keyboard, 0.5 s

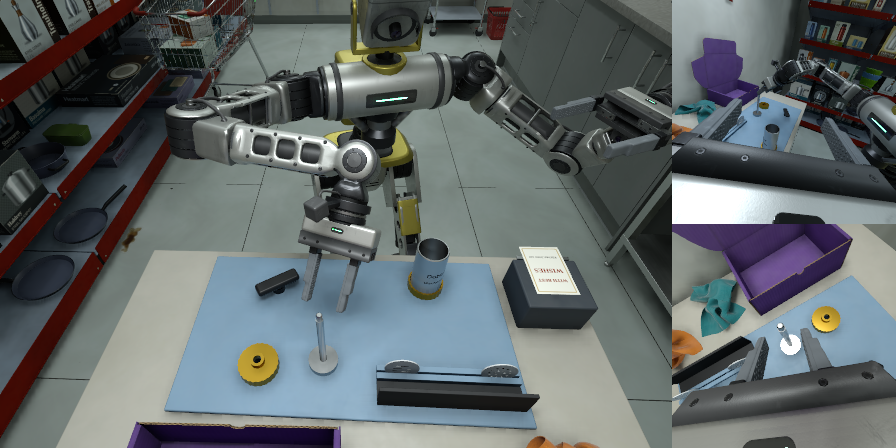R -26 488 326, -25 73 -63, -93 0 37, 46. L 386 328 526, -96 7 -26, -26 3 97, 110. Base. Camera 660, -1 71 70, 100 2 0

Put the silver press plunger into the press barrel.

R> a5 f21 s17 x8
